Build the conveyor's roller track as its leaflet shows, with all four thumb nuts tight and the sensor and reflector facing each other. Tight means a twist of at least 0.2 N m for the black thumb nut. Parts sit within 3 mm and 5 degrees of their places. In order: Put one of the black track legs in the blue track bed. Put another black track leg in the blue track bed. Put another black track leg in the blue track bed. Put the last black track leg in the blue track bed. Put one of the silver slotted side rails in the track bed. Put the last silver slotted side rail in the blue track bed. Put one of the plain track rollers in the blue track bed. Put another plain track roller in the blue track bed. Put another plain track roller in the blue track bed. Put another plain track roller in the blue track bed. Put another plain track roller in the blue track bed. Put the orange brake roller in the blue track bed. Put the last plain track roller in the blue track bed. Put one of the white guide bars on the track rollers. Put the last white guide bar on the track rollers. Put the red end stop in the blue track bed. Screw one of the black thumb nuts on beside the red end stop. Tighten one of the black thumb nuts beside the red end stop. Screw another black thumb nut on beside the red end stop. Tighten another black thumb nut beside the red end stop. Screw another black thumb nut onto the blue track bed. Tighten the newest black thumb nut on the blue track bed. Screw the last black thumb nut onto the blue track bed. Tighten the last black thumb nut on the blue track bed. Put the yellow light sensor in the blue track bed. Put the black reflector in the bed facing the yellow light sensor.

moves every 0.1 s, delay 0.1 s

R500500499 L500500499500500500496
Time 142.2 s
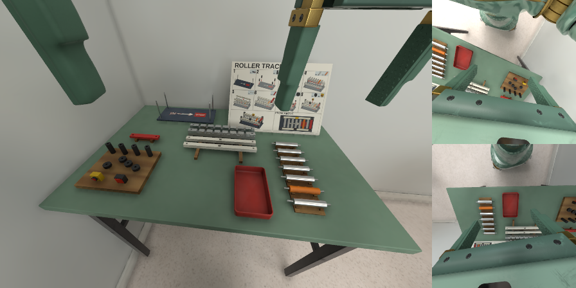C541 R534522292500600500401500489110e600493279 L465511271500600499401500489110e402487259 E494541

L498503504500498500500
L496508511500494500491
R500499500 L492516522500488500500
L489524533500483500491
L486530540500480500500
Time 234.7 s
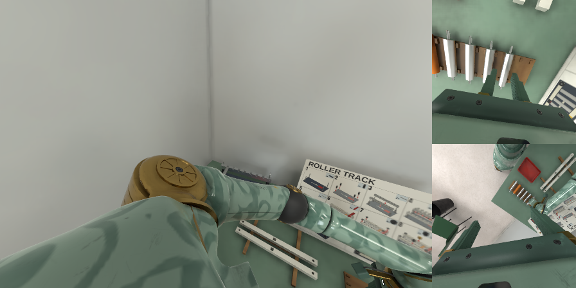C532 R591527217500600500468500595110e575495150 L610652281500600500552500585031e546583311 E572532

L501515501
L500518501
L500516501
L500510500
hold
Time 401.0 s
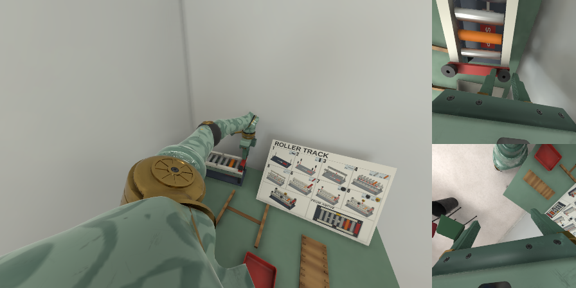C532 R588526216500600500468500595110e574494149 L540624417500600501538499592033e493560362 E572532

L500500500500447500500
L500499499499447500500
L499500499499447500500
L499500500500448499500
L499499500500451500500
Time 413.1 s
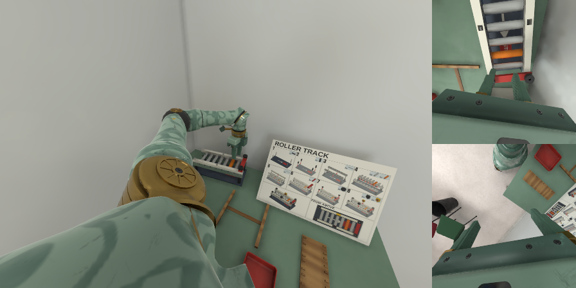C532 R588526216500600500468500595110e574494149 L523615402500600502565498576036e467549363 E572532

L455499462498504501500
L454499462498504501500
L455499463499505500500
L458499465499505500500
L467500472499503500500
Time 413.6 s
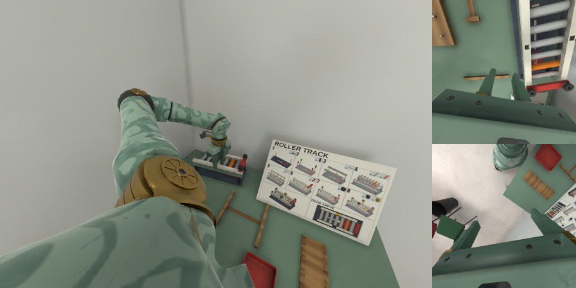C532 R588526216500600500468501595110e574494149 L500614383500600501571499570036e443532353 E572532

L477500481499502500500
L488500491
L496500497
hold
hold
B500500499
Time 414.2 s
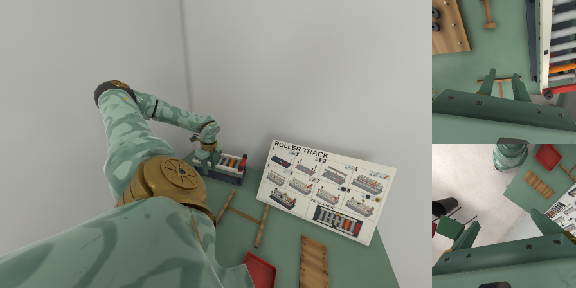C532 R588526216500600500468501595110e574494149 L492614376500600500573500568036e435526346 E572532

B496503495
B488508486
B480514477
B474520470
B470523465
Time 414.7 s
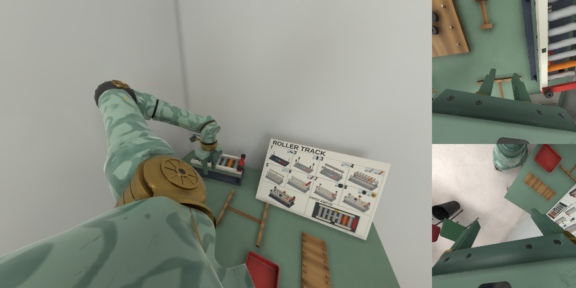C532 R588526216500600500468500595110e576494150 L492614376500600500573500568036e435526346 E572532

B468525462
B468525462
B471522465
B476518472
B482513480
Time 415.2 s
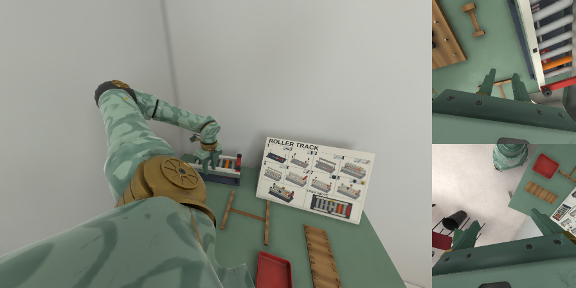C532 R588526216500600500468501595110e577494149 L492615376500600500573500568036e436526345 E572532

B490507490
hold
hold
hold
hold
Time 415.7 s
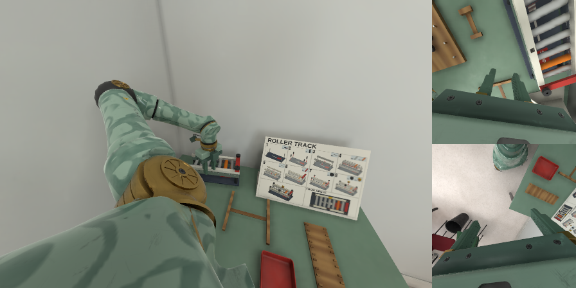C532 R588526216500600500468500595110e573494149 L492614376500600500573500568036e435526347 E572532

L492503494500501500500
L484506486500502500500
L473511477500503500500
L463514470500504500500
L458516466500504500500e478489474
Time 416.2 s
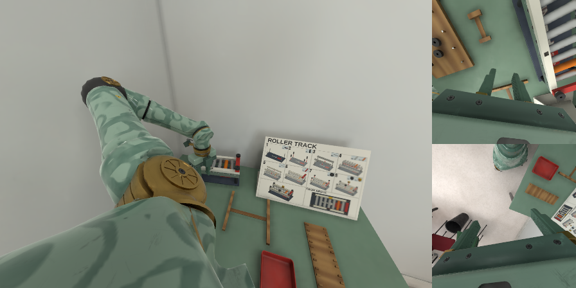C532 R588526216500600500468500595110e573494149 L483618369500600500575500566036e431523343 E572532

L457517465500504500500e479490473
L458517465499504500500e482491473
L457517465499504500500e484491473
L457517465500505500500e487491476
L458517465500505500500e495487484
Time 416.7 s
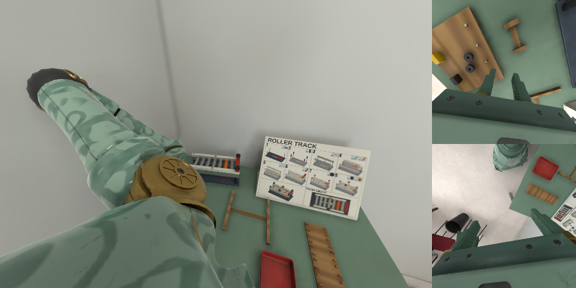C532 R588526216500600500468500595110e574494149 L461628350501600500580499560036e421518328 E572532

L459518466499504501500e503487494
L463519468499504501500e504493500
L476520480e498507502
L490520492e494517503
L497513499e496514503
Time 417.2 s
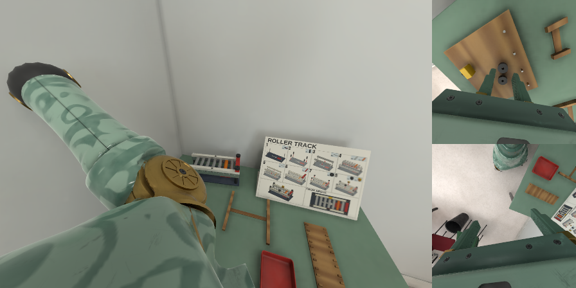C532 R588526216500600500468500595110e574494149 L444638335500600500584500554036e419515324 E572532

Le499505502
L500500500
hold
L500501500500501500500
L500504500500507500500
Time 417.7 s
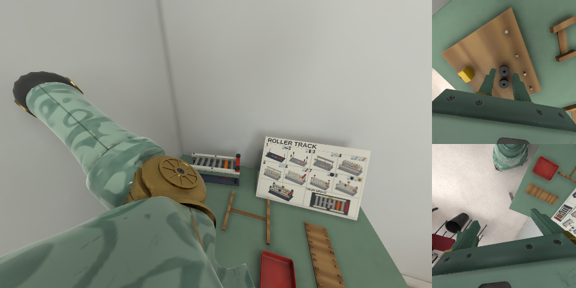C532 R588526216500600500468500595110e574494149 L443641335500600500584500554036e418519325 E572532

L500508500500511500500
L499513500500509500500
L499516500500504500500
L500511500
hold
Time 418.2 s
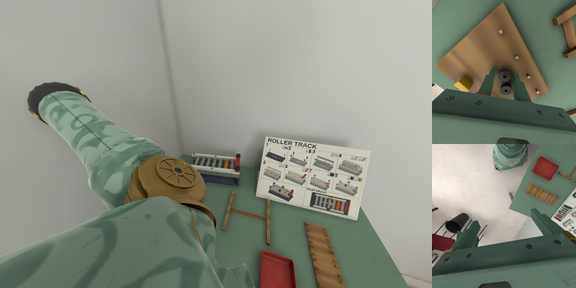C532 R588526216500600500468500595110e574494149 L443647335500600500590500543036e418524327 E572532

hold
L500499500500500500464
L500500500
hold
hold
hold
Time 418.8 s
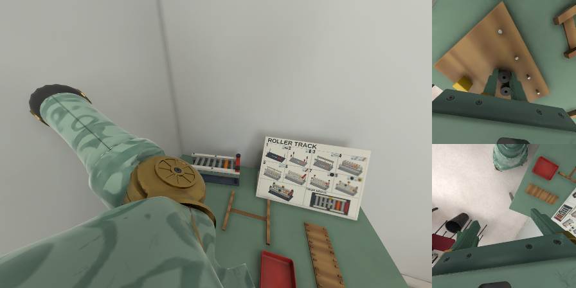C532 R588526216500600500468500595110e574494149 L443647335500600500590500544025e418525328 E572532

hold
L500490500
L500478501
L501464506500495500500e516460497
L504457515500488500500e527452501
L508464531500477500500
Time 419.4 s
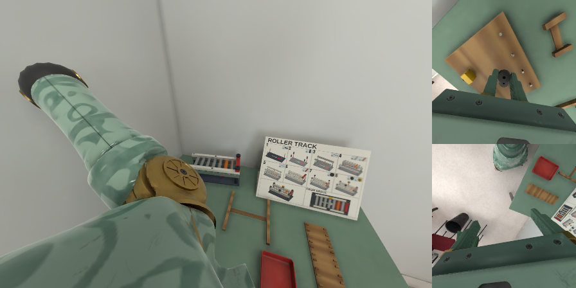C532 R588526216500600500468501595110e574494149 L444635337500600500587500548025e421515327 E572532

L511477547500466500500
L514485556500460499500
L515488557501458499500e501509509
L515489556501458500500e501514513
L514490556501458500500
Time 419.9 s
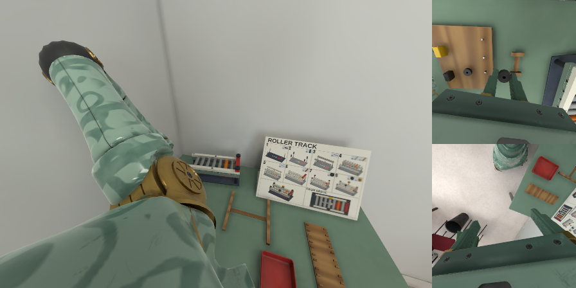C532 R588526216500600500468501595110e574494149 L450625363500600500539500592025e430507331 E572532

L514490556500459500500
L514490556500459500500
L514490556501459500500
L514490556501459500500
L514490556501458500500e520522524
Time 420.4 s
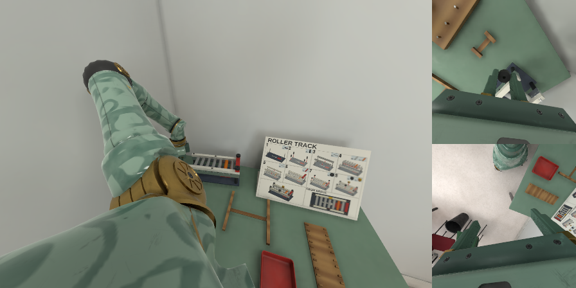C532 R588526216500600500468500595110e574494149 L457619393500600500464500593025e437515343 E572532

L513491556501458500500
L513491556501459501500
L513492554501461501500
L510500543501468501500
L505508530501478501500
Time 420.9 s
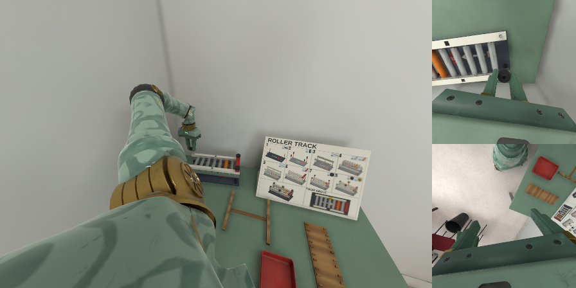C532 R588526216500600500468500595110e574494149 L465614422500600500410501543025e450529356 E572532

L501510515501489500500
L499507505501496500500
L499503501
hold
hold
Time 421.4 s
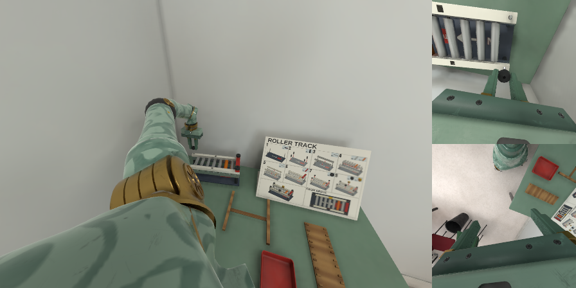C532 R588526216500600500468500595110e574494149 L466618428501600500404500528025e457540360 E572532

hold
L499506500
L499512500
L499515501
L499514501
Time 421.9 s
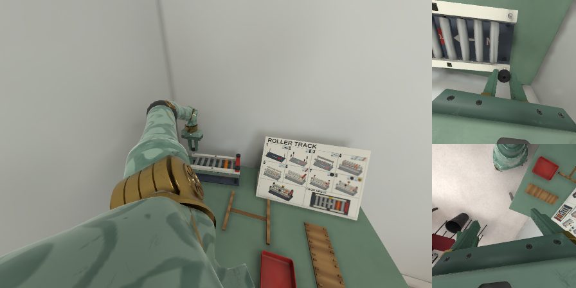C532 R588526216500600500468500595110e574494149 L466621428500600500404500529025e457542361 E572532

L500511500501501501500
L500509500
L500505500500500500500
hold
hold
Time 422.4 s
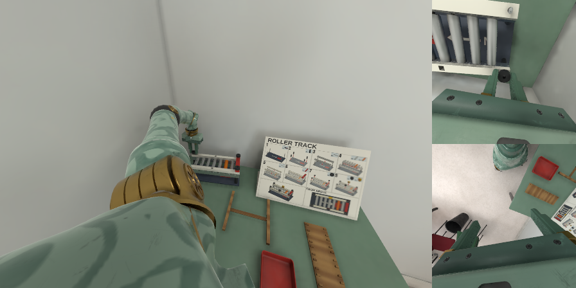C532 R588526216500600500468500595110e574494149 L466626429500600501404499530025e459546361 E572532

hold
L500501499500523500500
L500501499500546500500
L500501499499555500500
L500501499500556500500
L500501500500557500500
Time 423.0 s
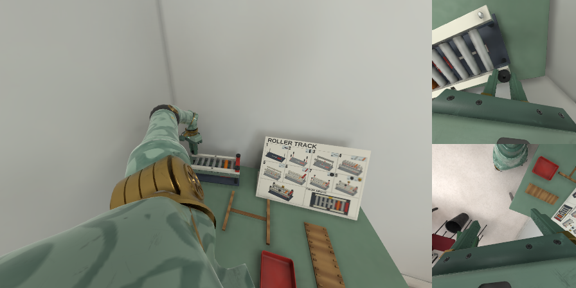C532 R588526216500600500468500595110e574494149 L466626429500600501432499573025e459545361 E572532

L500501500500557500500
L499501500500556501500
L499501500500556501500
L499501501500556500500
L499501501500556500500
